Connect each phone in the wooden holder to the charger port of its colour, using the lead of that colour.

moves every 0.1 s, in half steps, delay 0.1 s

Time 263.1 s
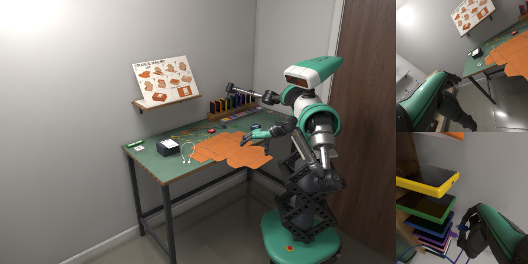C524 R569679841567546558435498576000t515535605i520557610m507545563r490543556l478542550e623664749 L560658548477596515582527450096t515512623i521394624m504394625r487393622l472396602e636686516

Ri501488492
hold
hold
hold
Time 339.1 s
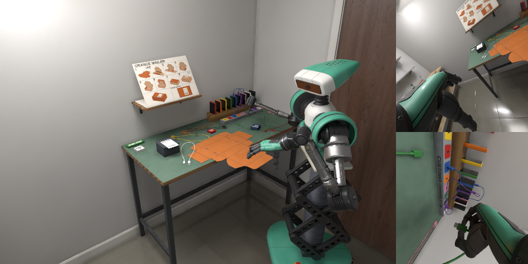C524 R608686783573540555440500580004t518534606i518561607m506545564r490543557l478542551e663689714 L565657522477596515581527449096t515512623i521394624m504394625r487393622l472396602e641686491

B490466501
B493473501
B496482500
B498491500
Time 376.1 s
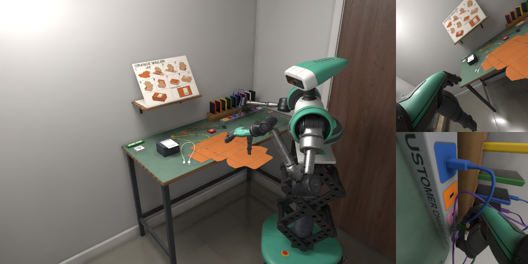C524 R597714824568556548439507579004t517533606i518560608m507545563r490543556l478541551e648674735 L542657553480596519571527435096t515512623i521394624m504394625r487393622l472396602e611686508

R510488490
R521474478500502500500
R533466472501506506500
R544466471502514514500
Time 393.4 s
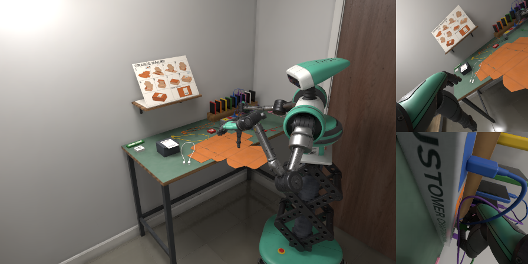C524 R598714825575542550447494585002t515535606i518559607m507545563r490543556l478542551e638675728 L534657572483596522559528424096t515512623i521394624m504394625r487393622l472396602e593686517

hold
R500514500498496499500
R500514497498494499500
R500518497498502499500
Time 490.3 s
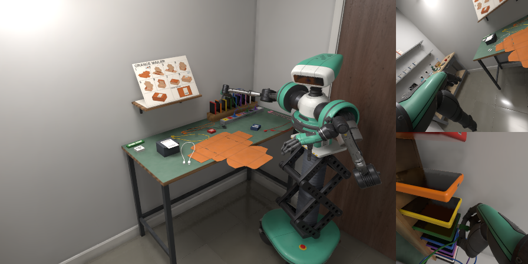C524 R558684833563554555436497577000t516536606i519558608m506545563r490543556l478542551e620660753 L602657528473596506594527480096t515512623i521394624m504394625r487393622l472396602e683686523

R500504500495500496500t505513493i503486492
R500502500t505513494i503487493
R500500500495500496500t504512494i502488493
R500496500495500496500
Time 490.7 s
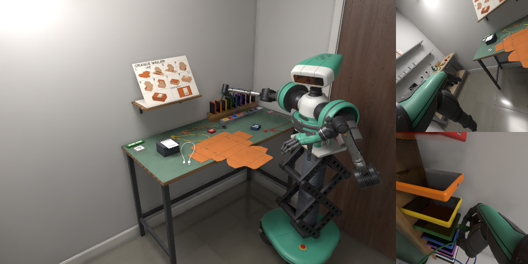C524 R558684833564554554436500577001t517536606i518558608m506545563r490543556l478542551e619659753 L602657528473596506594527480096t515512623i521394624m504394625r487393622l472396602e683686523

R500494500i502489494
R500496500500500497500t502510496i502490495
Rt501506498i501494497
Rt501505498i501495497
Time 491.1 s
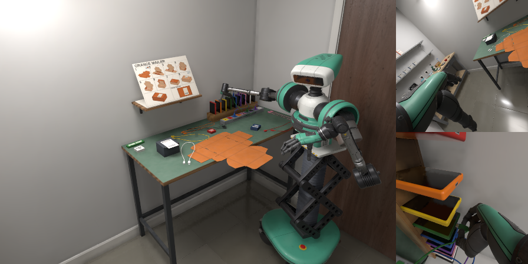C524 R558683833565554553436502577001t518536606i518558608m506545563r490543556l478542551e619659753 L602657528473596506594527480096t515512623i521394624m504394625r487393622l472396602e683686523

hold
hold
R498498499
R498498496
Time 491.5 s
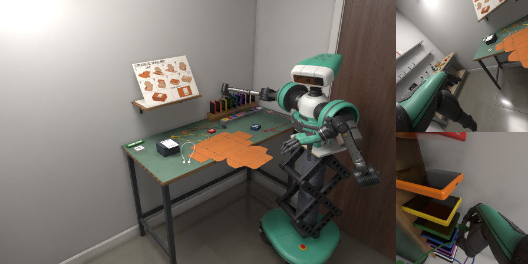C524 R558683833565554553436502577001t518535606i518558608m506545563r490543556l478542551e619658753 L602657528473596506594527480096t515512623i521394624m504394625r487393622l472396602e683686523

R500500497
R500504500
R500504500
hold
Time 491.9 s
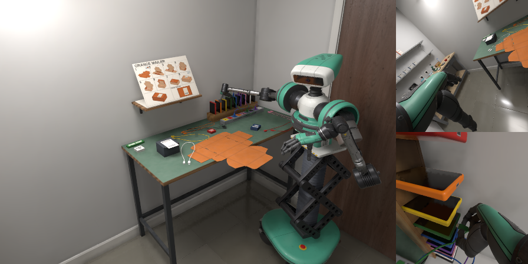C524 R558683833565554553436502577001t518535606i518558607m506545563r490543556l478542551e619659753 L602657528473596506594527480096t515512623i521394624m504394625r487393622l472396602e683686523

R500504500
hold
Rt500506497i501494498
Ri501493497
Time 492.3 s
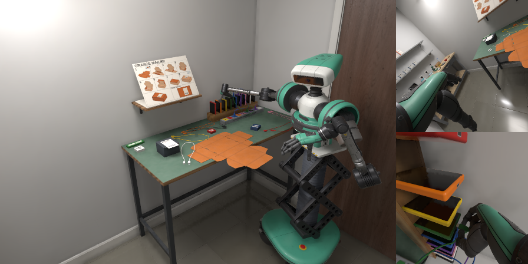C524 R558684832565554553436502577001t517535606i518558607m506545563r490543556l478542551e619659753 L602657528473596506594527480096t515512623i521394624m504394625r487393622l472396602e683686523

R500502500t501509496i502492496
R500498500t502510495i502490495
R502496501t502511495
R502496504i502489494
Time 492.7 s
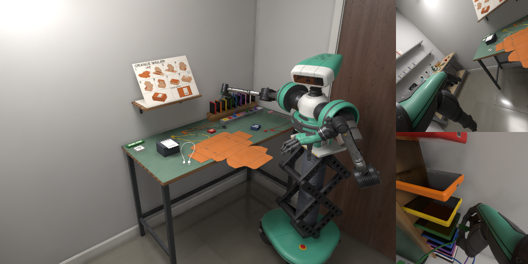C524 R558683833565554553436502577001t517536606i519558608m506545563r490543556l478542551e619659753 L602657528473596506594527480096t515512623i521394624m504394625r487393622l472396602e683686523

R504498505t501507496i501492496
R502500504t501505498i500495498
hold
R500502500
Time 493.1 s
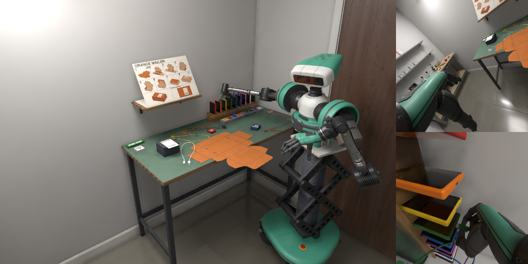C524 R558683833565554553436502577001t517535606i518558608m506545563r490543556l478542551e619659753 L602657528473596506594527480096t515512623i521394624m504394625r487393622l472396602e683686523

R500504500
hold
R500502500i501494497
Rt502507497i501493497
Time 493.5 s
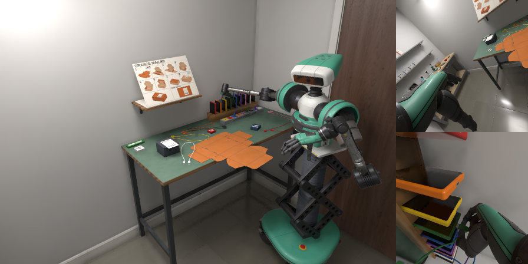C524 R558684833565554553436502577001t517535606i518558608m506545563r490543556l478542551e619659753 L602657528473596506594527480096t515512623i521394624m504394625r487393622l472396602e683686523

Rt502508496i502492496
Rt502510495i502491495
R500498500t502511494i502490494
R500496500
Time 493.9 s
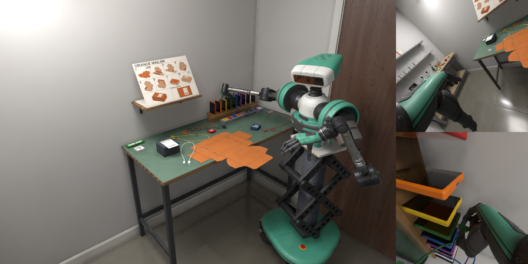C524 R558684833565554553436502577001t517536606i519558608m506545563r490543556l478542551e619659753 L602657528473596506594527480096t515512623i521394624m504394625r487393622l472396602e683686523

R502496501t502509496i501491495
R500496503t502506497i501494497
R500500503t502505498i501495498
R500502500t501505498
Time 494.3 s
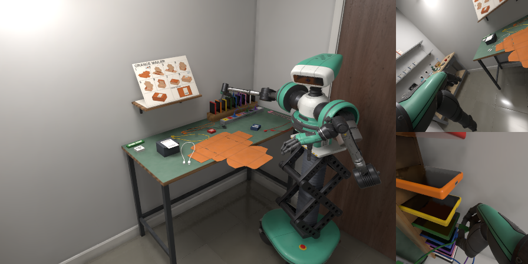C524 R558683834565554553436502577001t518535606i518558608m506545563r490543556l478542551e618658753 L602657528473596506594527480096t515512623i521394624m504394625r487393622l472396602e683686523

R500504500
R500504500
hold
Rt501506497i501494496
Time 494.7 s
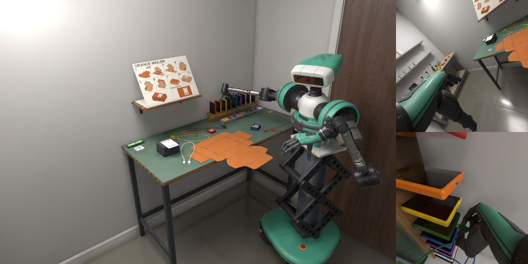C524 R558683834565554553436502577001t518535606i518558608m506545563r490543556l478542551e618659753 L602657528473596506594527480096t515512623i521394624m504394625r487393622l472396602e683686523

Rt501507497i501493496
Rt502509496i502492495
Ri502491496
Rt502512494i502489494
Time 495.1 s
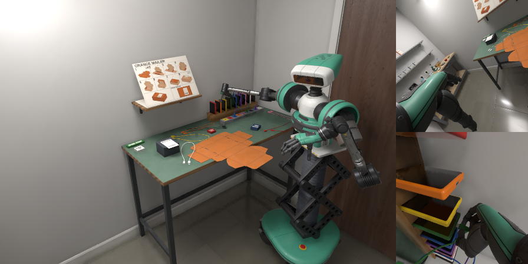C524 R558684834565554553436502577001t518536606i519558607m506545563r490543556l478542551e618659753 L602657528473596506594527480096t515512623i521394624m504394625r487393622l472396602e683686523

R500498500t502512494i502488493
R500496500
Rt502508496i502492496
R501498498t501505498i500494497
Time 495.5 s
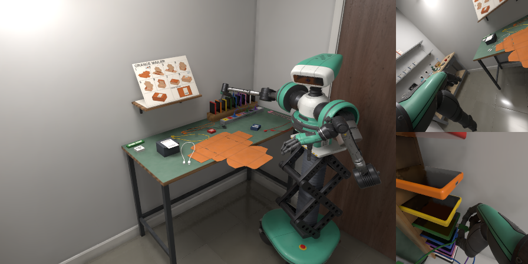C524 R558683834565554553436502577001t518536606i520558607m506545563r490543556l478542551e618658753 L602657528473596506594527480096t515512623i521394624m504394625r487393622l472396602e683686523

R501500498
R501502498
R500504500500496500500
R500504500500494500500
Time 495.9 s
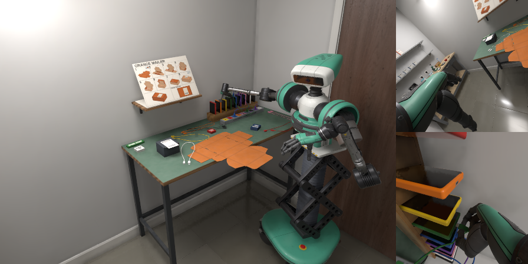C524 R558683833565554554435502576001t518535606i518558607m506545563r490543556l478542551e619659753 L602657528473596506594527480096t515512623i521394624m504394625r487393622l472396602e683686523

R498504499500502500500t501507497
R499502502500510500500t501508496i501493496
R497502500500502500500t502509496i502491496
R498502499500492500500t502508497i502493497e514502505
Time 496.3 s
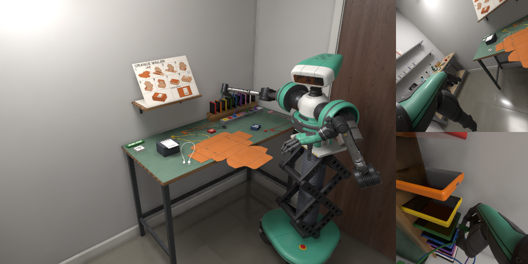C524 R558684833566554553436502577001t517535606i518558607m506545563r490543556l478542551e618658753 L602657528473596506594527480096t515512623i521394624m504394625r487393622l472396602e683686523

R501502498500498500500t502506497i501494497e504494505
R503502500500508500500t502507497i501492496
R500504500500504500500t502509496i501491495
R502502501500494500500t502510495i502490494
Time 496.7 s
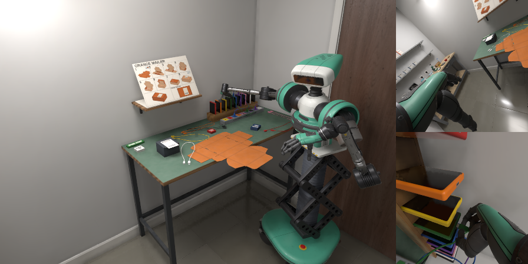C524 R558684833566554552437502577001t518535606i519558608m506545563r490543556l478542551e618657754 L602657528473596506594527480096t515512623i521394624m504394625r487393622l472396602e683686523

R503502502t502511495i502489494
R502502504501500498500t502512494i502488493
hold
R498502499502502501500
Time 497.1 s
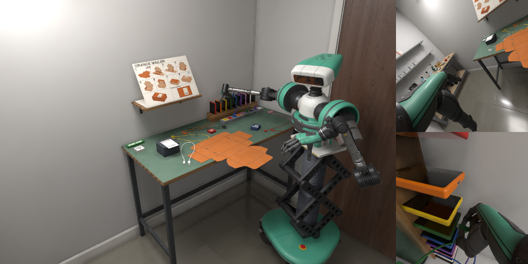C524 R558684834565553554436502576001t518536606i518558607m506545563r490543556l478542551e619658754 L602657528473596506594527480096t515512623i521394624m504394625r487393622l472396602e683686523

hold
R500502500
hold
hold
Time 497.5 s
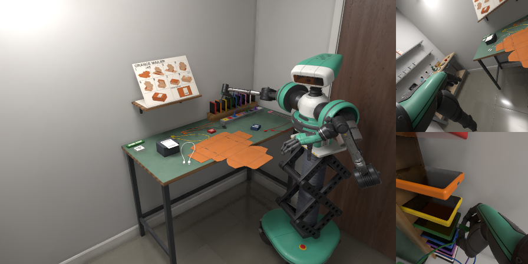C524 R558684833565554554436501577001t518536606i518558607m506545563r490543556l478542551e619658754 L602657528473596506594527480096t515512623i521394624m504394625r487393622l472396602e683686523

hold
R500504500502500501500t503517491i503484490
R500506500503500502500t504519489i504483488
R500508500503500502500i504482488
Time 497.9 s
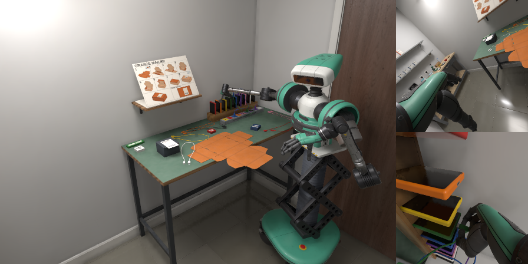C524 R558684833565554554436499577000t517536606i519558607m506545563r490543556l478542551e620659754 L602657528473596506594527480096t515512623i521394624m504394625r487393622l472396602e683686523

R500510500505500504500
hold
R497512500504500501500
hold
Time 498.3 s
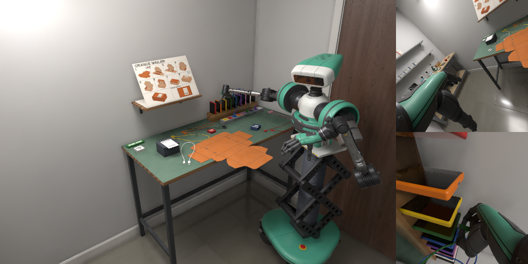C524 R558684833564553556436496577000t517536605i518558607m506545563r490543556l478542551e620660754 L602657528473596506594528480096t515512623i521394624m504394625r487393622l472396602e683686523

hold
hold
Rt505524485i505478484
R497510500t506525484i506477483
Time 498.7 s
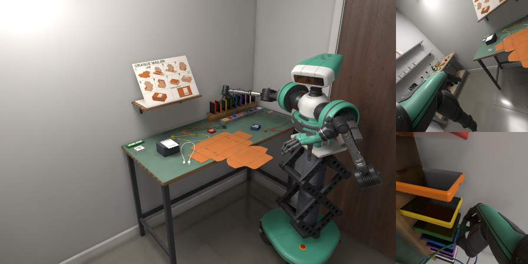C524 R558684833563553556436495577000t516537605i518558607m506545563r490543556l478542551e620660754 L602657528473596506594528480096t515512623i521394624m504394625r487393622l472396602e683686523

hold
R496510499i506476482
hold
hold
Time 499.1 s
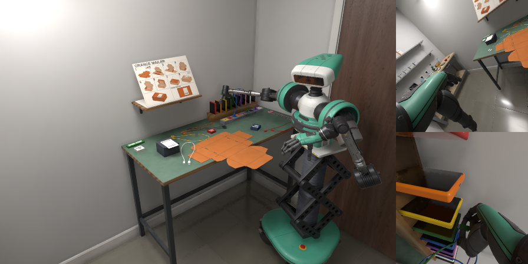C524 R558685833564553556436495577000t516537605i518558607m506545563r490543556l478542551e620659754 L602657528473596506594528480096t515512623i521394624m504394625r487393622l472396602e683686523

R497512498500498500500
hold
R496514499502500501500
R496514499
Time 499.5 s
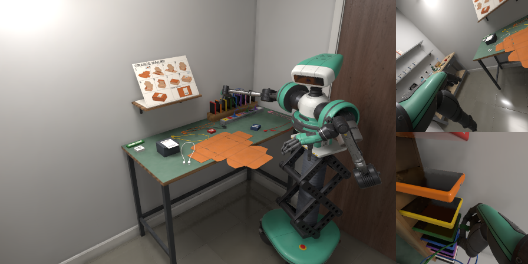C524 R558685833563553557436494576000t515537605i518558607m506545563r490543556l478542551e620660754 L602657528473596506594528480096t515512623i521394624m504394625r487393622l472396602e683686523

hold
R497516498500500500500t507524483i506476483
hold
hold
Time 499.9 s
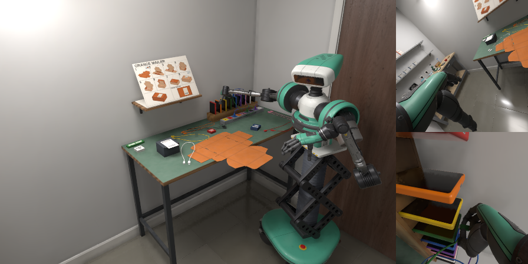C524 R558685833562553557436492577000t514538605i518558607m506545563r490543556l478542551e621660754 L602657528473596506594528480096t515512623i521394624m504394625r487393622l472396602e683686523

hold
hold
hold
R499514502500500500500
R499514502502500501500
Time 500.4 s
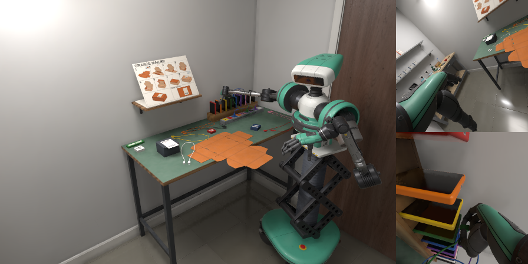C524 R558685833562553557436492577000t513538605i518558608m506545563r490543556l478542551e620660754 L602657528473596506594528480096t515512623i521394624m504394625r487393622l472396602e683686523

R500514500504500501500
R502516501506498502500
R502518501505500504500
R499520502505500504500
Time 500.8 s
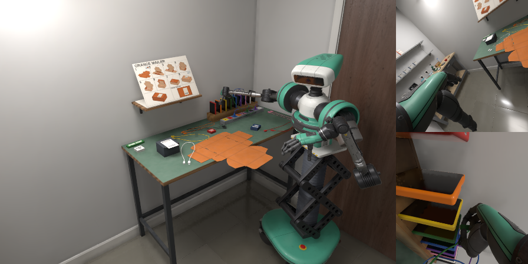C524 R558685833561553560436488576000t513539604i518558607m506545563r490543556l478542551e622662754 L602657528473596506594528480096t515512623i521394624m504394625r487393622l472396602e683686523

R499520502503500502500
R499522502503500500500
hold
hold
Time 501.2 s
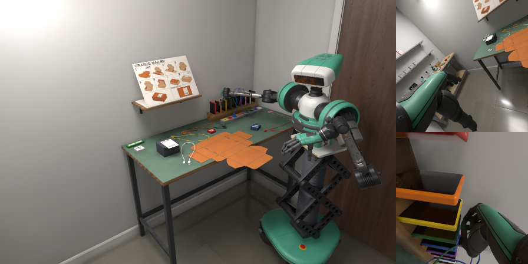C524 R557686833560552561437484576000t512539604i518558607m506545563r490543556l478542551e622663753 L602657527473596506594528480096t515512623i521394624m504394625r487393622l472396602e683686523

R500520503498500499500
hold
hold
R500522503500500500500
hold
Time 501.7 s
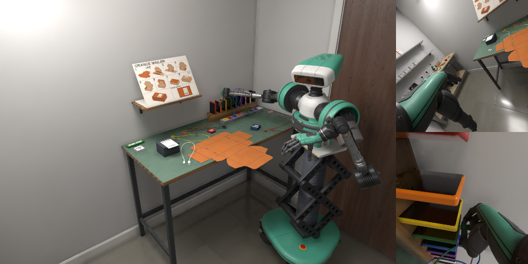C524 R557686833559552561437484576000t512539604i518558607m506545563r490543556l478542551e622663753 L602657527473596506594528480096t515512623i521394624m504394625r487393622l472396602e683686523

R500524503501500498500
R500526503503500500500
hold
R500526503500500500500
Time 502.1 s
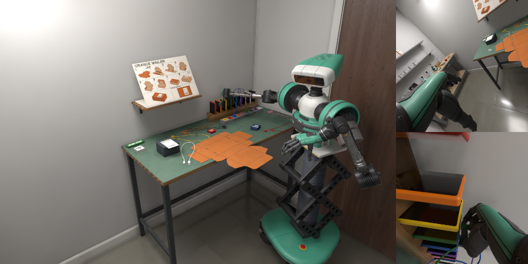C524 R557686833559552562437481575000t512539603i518558608m506545563r490544556l478542551e623663753 L602657527473596506594528480096t515512623i521394624m504394625r487393622l472396602e683686523

hold
hold
hold
R500516503t509520488i505478484m500500501r500499500l500500501
R500508500t507508497i502490493m500499505r500499502l500500503
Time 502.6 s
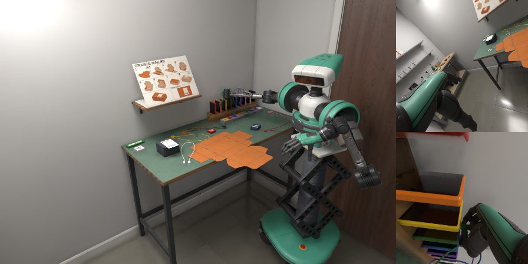C524 R558686833558552562437480575000t512539603i518559608m506545563r490544556l478542551e623664753 L603657527473596506594528480096t515512623i521394624m504394625r487393622l472396602e683686523

R500504500t505491502i500506499m500499509r500498505l501498506
R501500498t504485503i498512500m500501508r500498505l501498507
Rt504484502i498513500m500500503r500499505
R498498499t504485502m500500504r500499503l500499503
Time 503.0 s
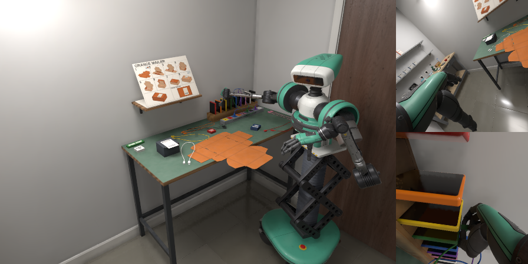C524 R557686833559552562437482575010t514531605i517566607m507544571r490541561l479540557e624664753 L602657528473596506594527480096t515512623i521394624m504394625r487393622l472396602e683686523

R492496494t505489501i499502500r500500502
R482492487t506492501i500499500r500500502
R469484474499502492500r500500502
R462474464495504484500t503492500i499504500e454442501
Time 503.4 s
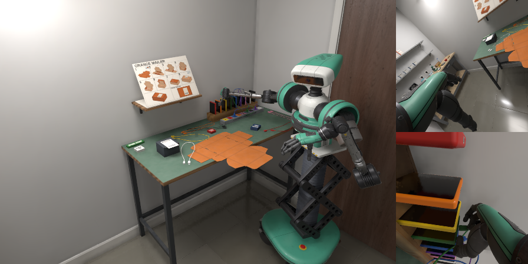C524 R555685831559552562437482575024t518518606i517571607m507544574r490541564l478539559e620661753 L602657528473596506594527480096t515512623i521394624m504394625r487393622l472396602e683686523

R469464462494506478500t498492504i499510504e452442497
R480466463493508480500t495490511i498515513
R485472464494506481500t498490515i499512515
R487478450495504484500t498494512e472520484
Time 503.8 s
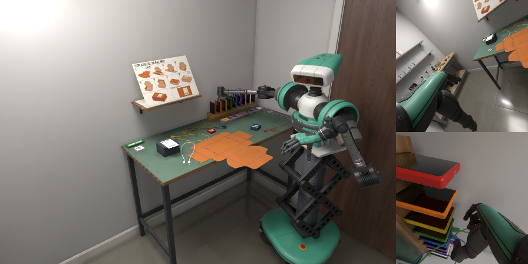C524 R549678823569545557439495579040t517509614i515584617m507544574r490541565l478539559e611654752 L602657528473596506594527480096t515512623i521394624m504394625r487393622l472396602e683686523

R496486429496502489500t499498506i500503504
R505492421498502493500
R511494436t499500501
R508500459
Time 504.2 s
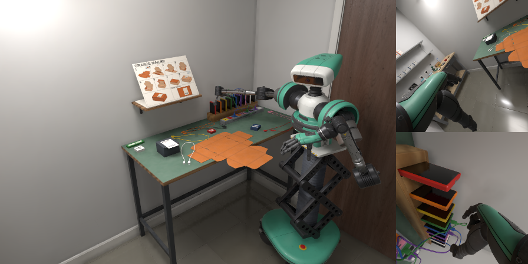C524 R549675809573540555440501580046t515505623i515589623m507544574r490541565l478539559e612655752 L602657528473596506594527480096t515512623i521394624m504394625r487393622l472396602e683686523

R504500481t500499500
hold
hold
hold
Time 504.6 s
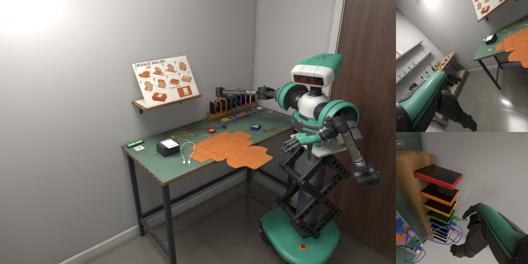C524 R550675805573540555440501580047t515504623i515589624m507544574r490541565l478539559e613655752 L602657528473596506594527480096t515512623i521394624m504394625r487393622l472396602e683686523

B501502499
B504508496
B509518492
B515528487
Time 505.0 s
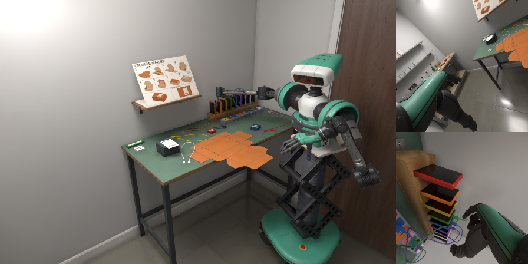C524 R551676805574541554441502580047t515504623i515589624m507544574r490541565l478539559e614655749 L601656527473596506594527479096t515512623i521394624m504394625r487393622l472396602e682686519

B520538483
B524545479
B527551476
B530556473
